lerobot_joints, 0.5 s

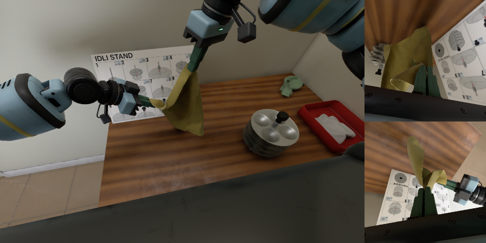R joints 118 36 -74 100 102 -91 30, 493 -112 342, 9 30 -95, -61 77 19, 2. L joints 97 38 -82 105 88 -44 -12, 519 19 197, 22 -72 -66, 96 28 1, 2. Torso joints 455. Base. Camera 156 -14 561, 58 -12 -80, -20 -98 0
{"right_j1.pos": 117.9, "right_j2.pos": 36.2, "right_j3.pos": -74.2, "right_j4.pos": 99.6, "right_j5.pos": 102.2, "right_j6.pos": -90.8, "right_j7.pos": 29.6, "right_grip.pos": 2, "left_j1.pos": 96.8, "left_j2.pos": 38.4, "left_j3.pos": -82.0, "left_j4.pos": 104.7, "left_j5.pos": 87.7, "left_j6.pos": -44.1, "left_j7.pos": -12.0, "left_grip.pos": 2, "t1.pos": 454.9, "forward.pos": 0.0, "left.pos": 0.0, "turn_left.pos": 0.0}

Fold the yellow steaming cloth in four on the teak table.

{"right_j1.pos": 112.6, "right_j2.pos": 38.7, "right_j3.pos": -72.6, "right_j4.pos": 99.2, "right_j5.pos": 102.1, "right_j6.pos": -87.1, "right_j7.pos": 15.0, "right_grip.pos": 0, "left_j1.pos": 106.5, "left_j2.pos": 36.8, "left_j3.pos": -83.2, "left_j4.pos": 100.4, "left_j5.pos": 97.2, "left_j6.pos": -62.2, "left_j7.pos": -19.6, "left_grip.pos": 0, "t1.pos": 456.3, "forward.pos": 0.1, "left.pos": -0.2, "turn_left.pos": 0.0}
